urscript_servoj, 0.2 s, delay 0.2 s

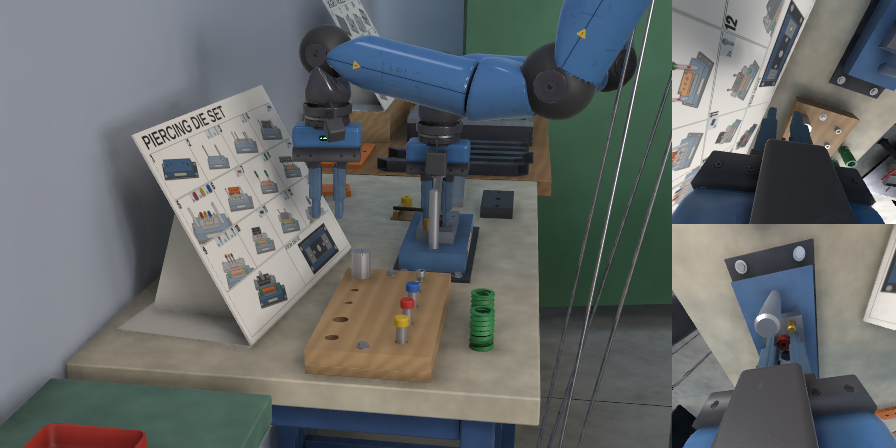R joints -20 -17 114 0 -96 -53, 313 -130 67, 0 0 -100, 96 -28 0, 19. L joints -29 20 81 0 -101 -70, 497 -16 121, 0 0 -100, -99 16 0, 22. Torso joints 835. Base. Camera 630 1392 513, -10 -95 -28, -99 10 -1
servoj([-0.3515, -0.3005, 1.9843, -0.0002, -1.6814, -0.9319]) # right
rq_move(204) # right
servoj([-0.5058, 0.3448, 1.4159, 0.0038, -1.7589, -1.2277]) # left
rq_move(196) # left
set_torso([0.835])
set_base([0.000, 0.000, 0.0000])

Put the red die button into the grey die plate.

servoj([-0.3518, -0.3003, 1.9834, -0.0003, -1.6804, -0.9317]) # right
rq_move(163) # right
set_base([0.000, 0.000, -0.0002])
